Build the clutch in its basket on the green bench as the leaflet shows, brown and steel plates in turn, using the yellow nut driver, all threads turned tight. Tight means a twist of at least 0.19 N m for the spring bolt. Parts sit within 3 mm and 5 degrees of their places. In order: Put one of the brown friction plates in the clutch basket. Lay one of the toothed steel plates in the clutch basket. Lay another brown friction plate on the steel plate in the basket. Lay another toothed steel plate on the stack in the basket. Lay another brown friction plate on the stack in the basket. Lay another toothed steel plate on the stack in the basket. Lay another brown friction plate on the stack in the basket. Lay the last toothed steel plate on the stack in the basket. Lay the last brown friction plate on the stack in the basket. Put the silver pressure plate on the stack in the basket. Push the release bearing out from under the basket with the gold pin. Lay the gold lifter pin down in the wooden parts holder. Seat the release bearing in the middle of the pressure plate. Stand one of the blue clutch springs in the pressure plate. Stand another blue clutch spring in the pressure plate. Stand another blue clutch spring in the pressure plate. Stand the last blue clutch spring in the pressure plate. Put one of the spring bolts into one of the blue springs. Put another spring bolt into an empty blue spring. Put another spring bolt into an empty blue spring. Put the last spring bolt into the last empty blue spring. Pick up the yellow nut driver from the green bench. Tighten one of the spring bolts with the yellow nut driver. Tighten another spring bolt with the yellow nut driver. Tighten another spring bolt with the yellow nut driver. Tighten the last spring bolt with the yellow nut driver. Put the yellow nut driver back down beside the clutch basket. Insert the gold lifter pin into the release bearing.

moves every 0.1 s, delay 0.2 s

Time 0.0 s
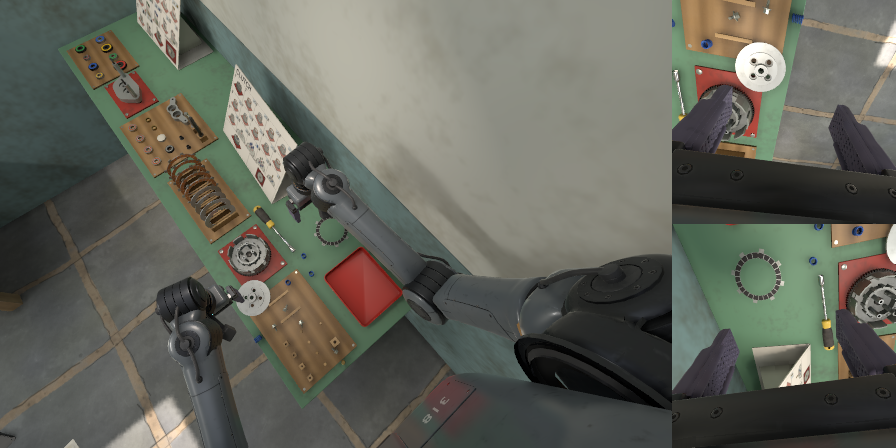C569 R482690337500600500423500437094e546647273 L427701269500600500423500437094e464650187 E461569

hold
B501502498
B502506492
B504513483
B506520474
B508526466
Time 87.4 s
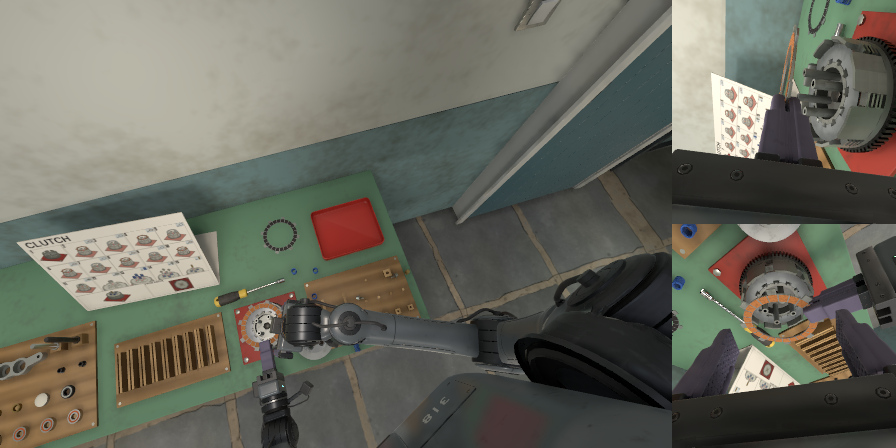C569 R465699251466594499489495401094e574649243 L450719244472518594506598483002e489642138 E461569

L499510500
L499514501
L499517500
L499518500
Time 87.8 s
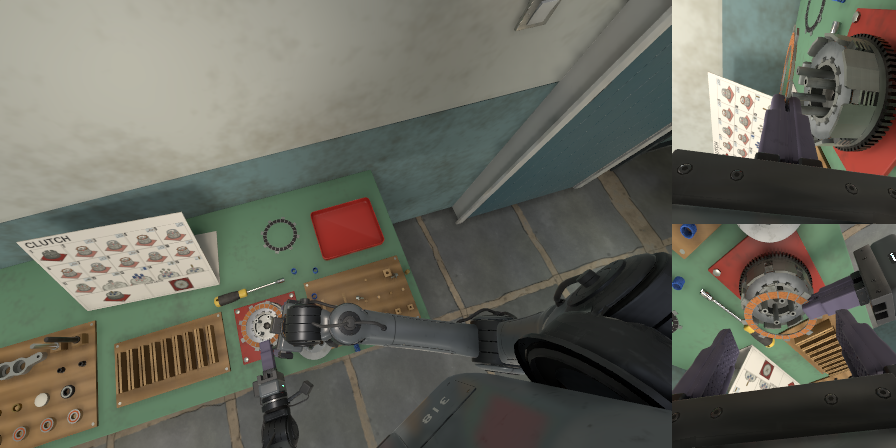C569 R465699251466594499489495401094e574649243 L449723244471518594505598483002e487643140 E461569

L499515500
L499510500
L500507500
hold
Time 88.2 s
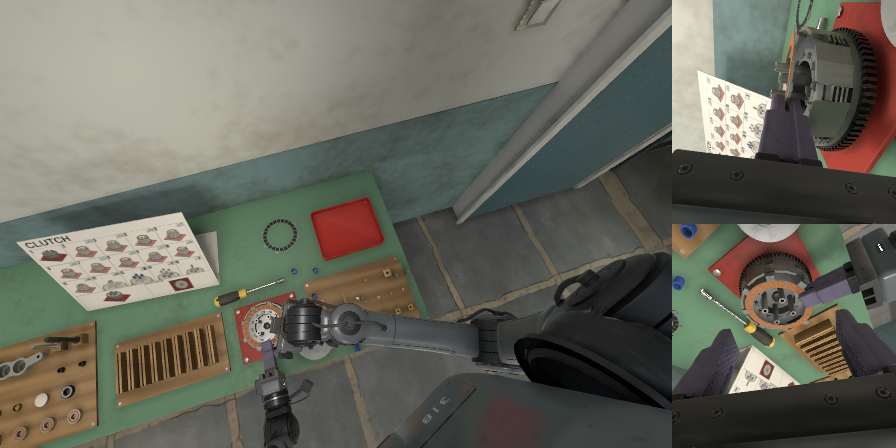C569 R465699251466594499489495401094e574649243 L449730244472517594505598483002e483645145 E461569

hold
hold
L500500500500500500510
L500500500500500500507
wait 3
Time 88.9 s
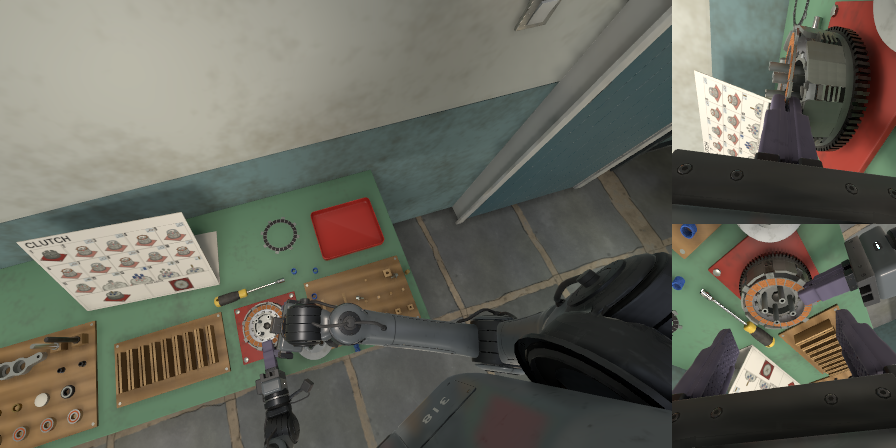C569 R465699251466594499489495401094e574649243 L449731244472518594505598483002e483646146 E461569

hold
L500501498
L501500495500500500500
L503498490
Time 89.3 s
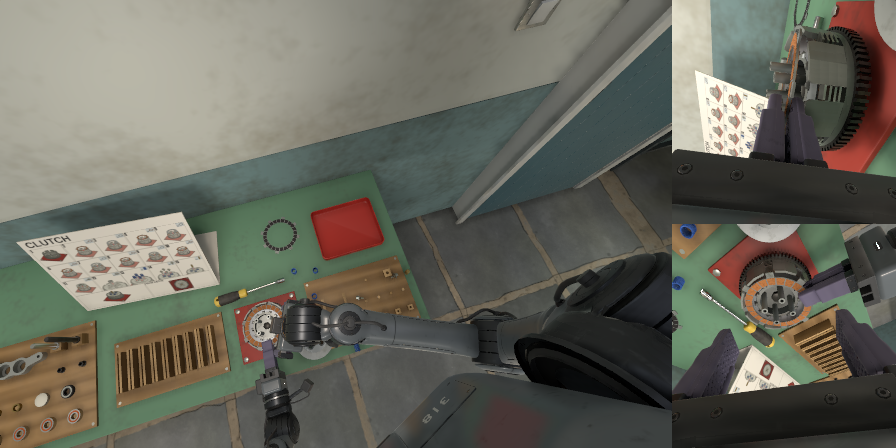C569 R465699251466594499489495401094e574649243 L449730244471518594505598483008e483646146 E461569

L505496485
L506490483
L506480482
L506468479
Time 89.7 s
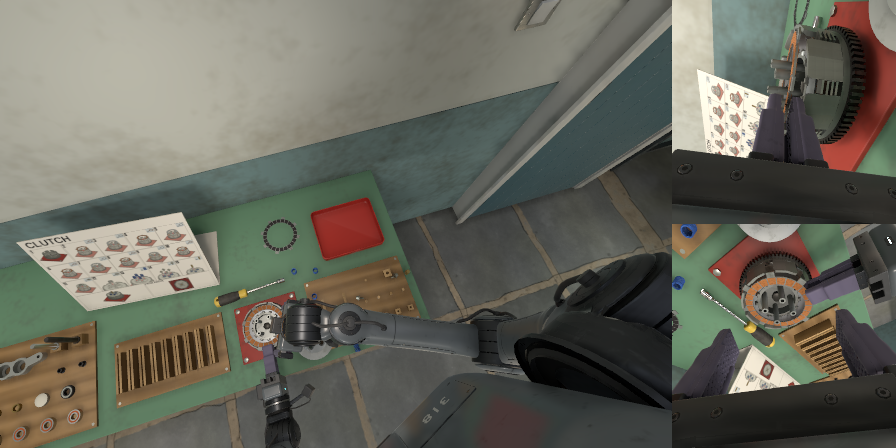C569 R465699251466594499489495401094e574649243 L451729240471518594505598483008e485643140 E461569

L507457478
L506457481
L504467486
L502480493
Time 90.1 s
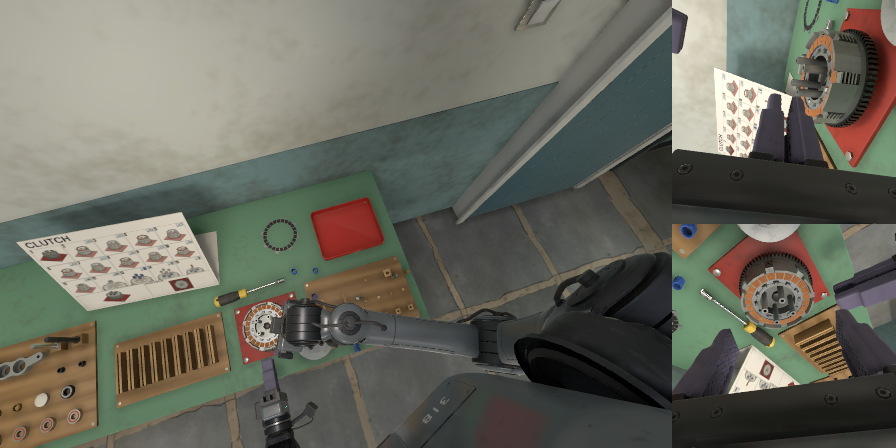C569 R465699251466594499489495401094e574649242 L453714231472518594505598483008e494634125 E461569

L501491498
hold
L500500500
hold
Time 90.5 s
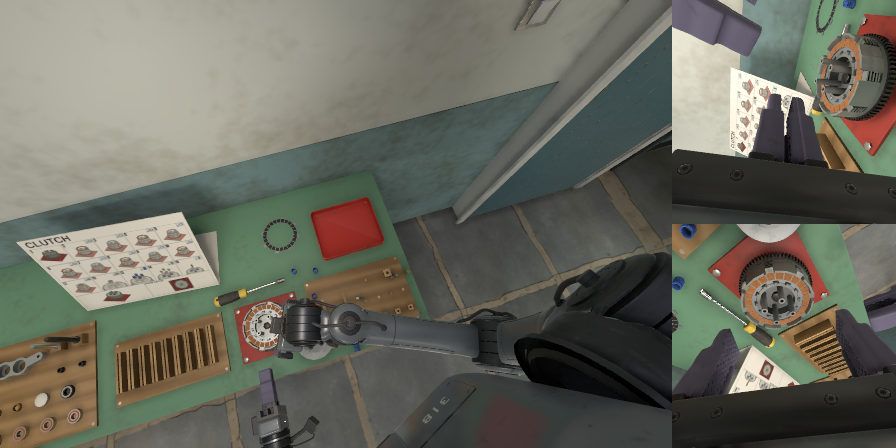C569 R465699251466594499489495401094e574649243 L454706228472518594505598483008e497630121 E461569

hold
B500500501
B503499511
B508498527
B513497544
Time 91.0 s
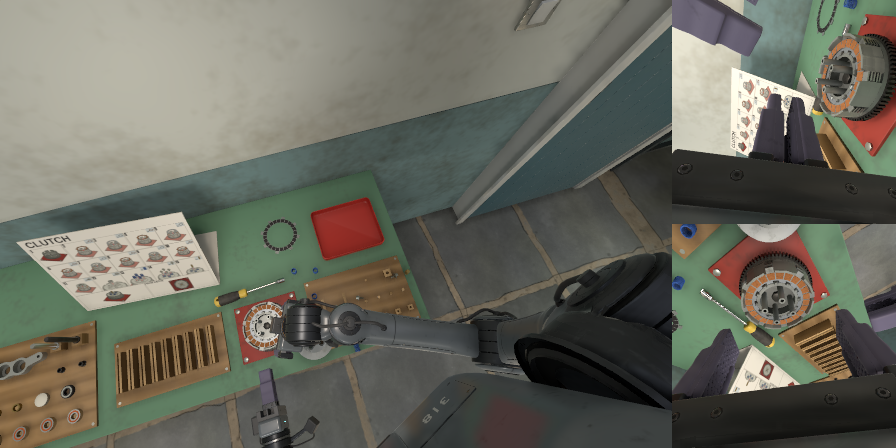C569 R465699251466594499490495401094e573649244 L454706228471518594505598483008e497630121 E461569

B516497555
B517497559
B515497553
B511498540
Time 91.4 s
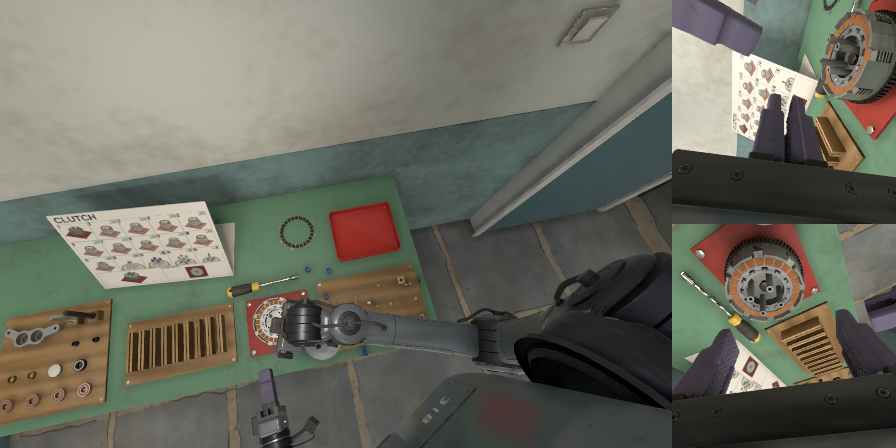C569 R465702256466594498494496400094e572651255 L456709232467518593506598484008e505633128 E461569

B506499523
hold
hold
hold
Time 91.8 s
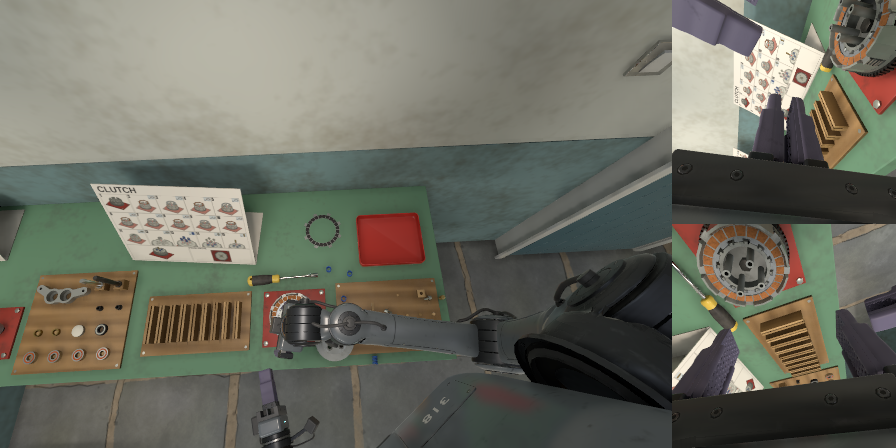C569 R466697260466594499491495401094e575647253 L456704237470518594505598483008e500629131 E461569

hold
hold
R512510497501497497497 L499498499498505504540
R527521493503495492500 L498495497495510509540
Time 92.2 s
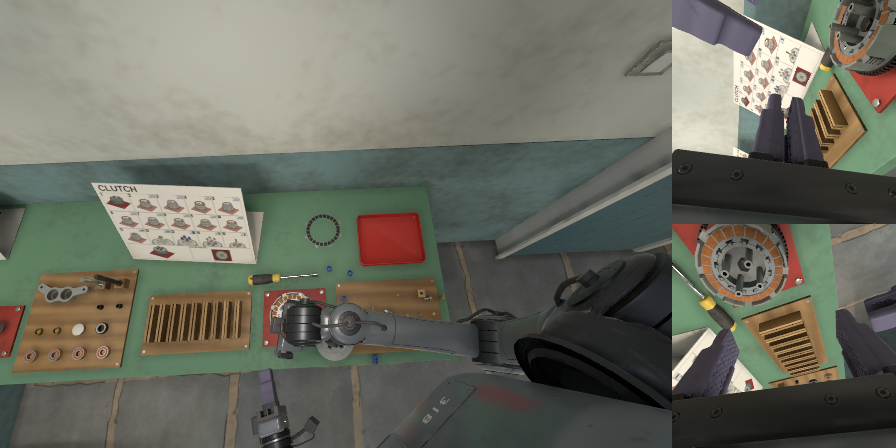C569 R467697260466594499490495401094e576647253 L457704237471518594505598483008e500629131 E461569

R541531488505493488500 L495493495493516514540
R550538487507491485500 L495492494491522518540
R554542486508491483500 L494491494491524520540
R551541487508492483500 L494491493491524521540
